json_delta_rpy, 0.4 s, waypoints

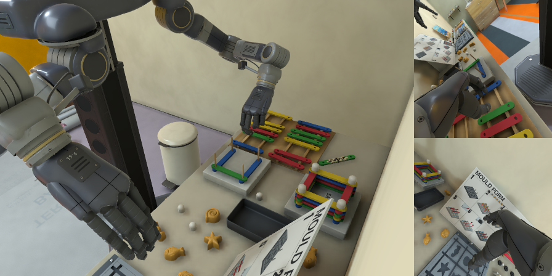R 371 -472 1053, 0 0 -100, 100 0 0, 96, tips 15 -12 123, 21 106 124, 4 106 125, -13 107 122, -28 104 102. L 380 117 846, 0 0 -100, 19 98 0, 21, tips 15 -28 125, 24 -65 125, 6 -65 125, -10 -40 66, -22 -39 59. Base. Camera 629 -660 1397, -38 72 -58, 90 43 -7

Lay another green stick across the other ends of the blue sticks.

{"right": {"position": {"x": 0.6, "y": 0.0, "z": 0.5}, "rotation": {"roll": 0.0, "pitch": -0.1, "yaw": 0.0}}, "left": {"position": {"x": 2.0, "y": 9.8, "z": -4.0}, "rotation": {"roll": 0.2, "pitch": 0.0, "yaw": -1.2}, "grip": 0.21, "thumb": {"thumb_x": 0.0, "thumb_y": -2.0, "thumb_z": -1.0}, "index": {"index_x": 0.0, "index_y": -1.0, "index_z": 0.0}, "middle": {"middle_x": 0.0, "middle_y": 0.4, "middle_z": 0.0}, "ring": {"ring_x": 0.0, "ring_y": 0.0, "ring_z": -0.3}, "little": {"little_x": 0.3, "little_y": 0.6, "little_z": -0.5}}, "base": {"forward": 0.1, "left": 0.5, "turn_left": 0.0}}
